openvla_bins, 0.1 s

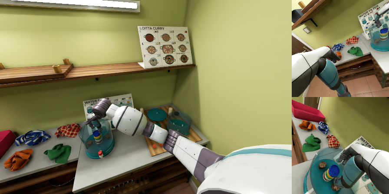R -346 220 749, -1 85 52, -79 -33 52, 60, tips 21 18 153, 34 98 154, 9 98 155. L -588 339 358, 0 86 52, 55 43 -72, 119, tips 21 13 152, 30 -130 154, 6 -130 154. Base. Head -33 31. Camera 761, 0 -86 -52

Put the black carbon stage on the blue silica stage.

141 117 129 128 134 132 129 128 128 128 128 128 128 128 128 128 128 128 128 128 128 128 255 128 128 128 128 128 128 128 128 128 128 128 128 128 128
